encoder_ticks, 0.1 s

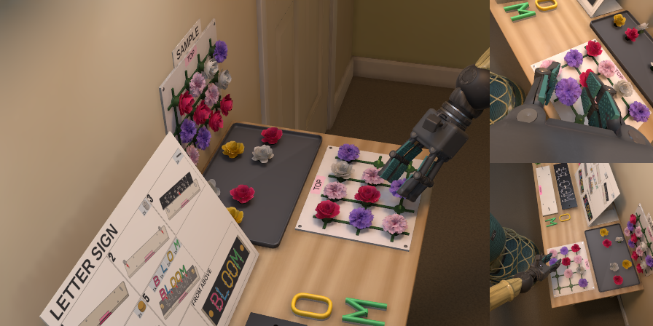R joints 154 35 17 136 29 -7 81, 576 -95 80, 29 65 -71, 91 -41 0, 49. Torso joints 436. Base. Camera 111 869 963, 52 -58 -62, -77 -64 -5
3804,2447,2238,3598,2375,1967,2975,49,436,0,0,2048

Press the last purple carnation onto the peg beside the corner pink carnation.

3789,2453,2241,3599,2362,1977,2976,34,435,0,0,2048
